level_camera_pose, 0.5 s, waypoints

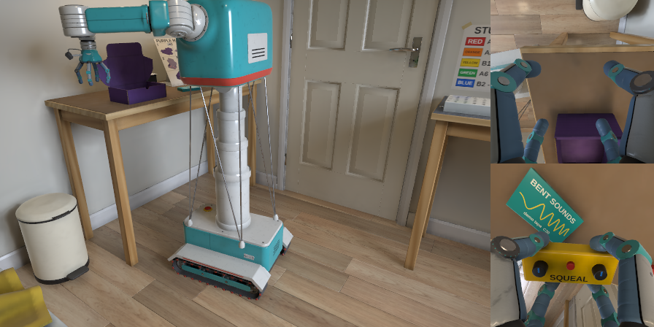R -275 222 1924, 1 100 1, 81 -1 58, 59, tips 0 -41 123, 34 0 123, 0 32 123, -27 0 122. L -635 210 1425, -1 100 0, -99 -1 -16, 90, tips 0 51 123, 51 0 123, 0 -52 123, -52 0 123. Base. Camera 1133, 0 38 92, 100 0 0
R431555731501600501581499558059t500500500i500500500m500500500r500500500 L341553606499600500401499484090t500500500i500500500m500500500r500500500 B500500500

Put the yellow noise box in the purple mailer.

R407556704500600502544498590044t500512498i473501490m502477491r519501492 L341552606499600500401499484090m500501501
